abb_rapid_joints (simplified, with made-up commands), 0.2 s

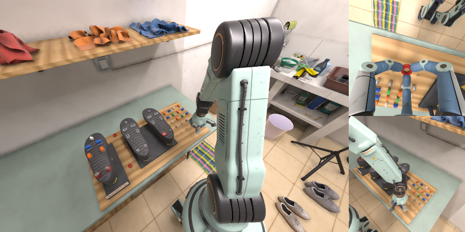R joints 35 21 126 10 27 -119, 303 -226 83, 0 0 -100, 26 97 0, 19, tips 0 -18 132, 15 8 132, -15 8 132. Torso joints 285. Base. Camera 35 162 714, 53 -40 -75, -60 -80 0
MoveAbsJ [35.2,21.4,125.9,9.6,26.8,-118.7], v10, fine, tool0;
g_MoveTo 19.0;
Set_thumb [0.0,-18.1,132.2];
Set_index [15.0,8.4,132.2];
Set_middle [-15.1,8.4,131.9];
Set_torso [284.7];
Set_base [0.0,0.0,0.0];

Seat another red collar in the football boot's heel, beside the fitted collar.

MoveAbsJ [32.8,14.7,125.7,7.3,33.7,-113.9], v300, fine, tool0;
g_MoveTo 4.1;
Set_thumb [0.0,-16.5,130.7];
Set_index [11.1,5.6,130.2];
Set_middle [-11.9,6.9,129.9];
Set_base [-0.2,-0.2,0.0];
